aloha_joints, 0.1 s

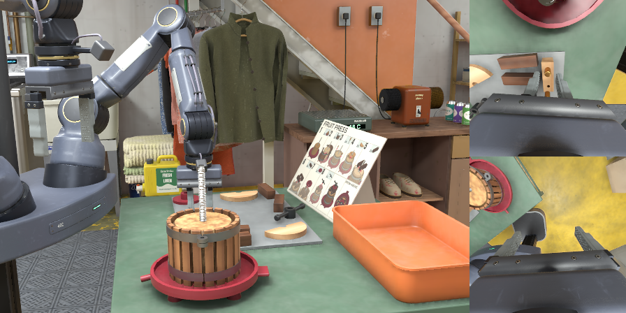R joints -40 3 -43 99 -19 78 1, 380 -301 1154, 0 0 -100, 0 -100 0, 110. L joints 13 40 18 117 -56 39 -17, 400 185 879, 0 0 -100, -92 -38 0, 33. Torso joints 568. Base. Camera 930 -1017 1314, -33 92 -22, 94 34 -2
[0.224, 0.702, 0.311, 2.046, -0.982, 0.682, -0.298, 0.30, -0.706, 0.049, -0.749, 1.731, -0.323, 1.370, 0.021, 1.00, 0.568, 0.000, 0.000, 0.000]

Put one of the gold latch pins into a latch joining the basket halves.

[0.210, 0.751, 0.271, 2.040, -1.031, 0.641, -0.259, 0.30, -0.706, 0.048, -0.749, 1.732, -0.324, 1.370, 0.022, 1.00, 0.568, 0.000, 0.000, 0.000]
